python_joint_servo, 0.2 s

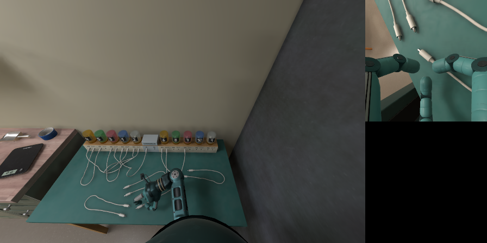R joints -25 1 95 77 -105 92, 230 278 41, -38 45 -81, 52 -62 -59, 22, tips 0 -19 137, 17 10 136, -17 10 136. Torso joints 720. Base. Head 17 43. Camera 109 24 801, 70 22 -68, 30 -96 0
arm.servo_j([-0.444, 0.013, 1.660, 1.347, -1.841, 1.613])
arm.gripper.move(0.022)
arm.move_thumb(0.000, -0.019, 0.137)
arm.move_index(0.017, 0.010, 0.136)
arm.move_middle(-0.017, 0.010, 0.136)
torso.move(0.720)
base.move(0.000, 0.000, 0.000)
head.move(0.300, 0.748)

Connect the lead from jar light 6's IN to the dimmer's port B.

arm.servo_j([-0.497, 0.023, 1.594, 1.330, -1.808, 1.552])
arm.move_thumb(0.000, -0.020, 0.137)
arm.move_index(0.016, 0.010, 0.136)
arm.move_middle(-0.016, 0.010, 0.136)
head.move(0.298, 0.748)
